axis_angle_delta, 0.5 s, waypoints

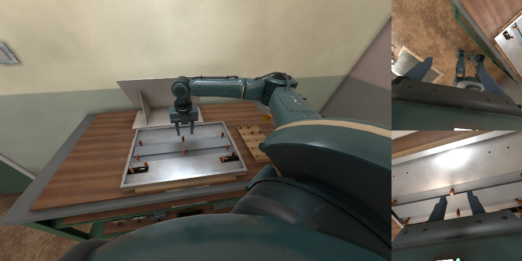R 463 -289 90, 0 0 -100, -50 -87 0, 49. L 333 249 372, 0 0 -100, 0 -100 0, 110. Base. Head -39 42. Camera 95 -52 488, 58 -47 -67, -63 -78 0

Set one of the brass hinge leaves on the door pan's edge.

right position: -7.8 -8.1 0.6; rotation: -0.02 -0.01 1.00 33.1
left position: 0.0 0.0 0.0
base: 0.0 0.0 0.0
head: 0.1 -0.1
